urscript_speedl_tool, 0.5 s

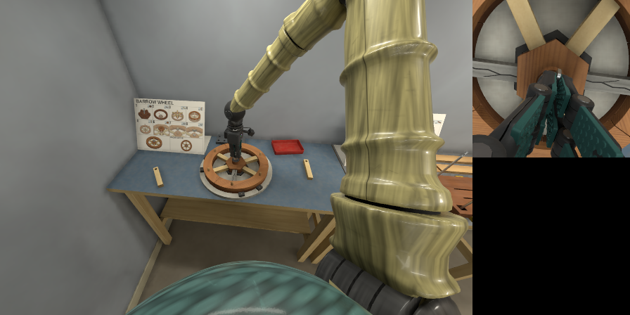R -3 547 620, 1 100 1, -28 1 -96, 3. Base. Head -24 43. Camera 646, 0 68 73, 100 0 0

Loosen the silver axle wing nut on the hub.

speedl(in_tool([-0.002, 0.001, -0.001, 0.01, -0.01, -2.21]), a=5)
rq_move(255)
set_base([0.000, 0.000, 0.000])
set_head([0.00, 0.00])
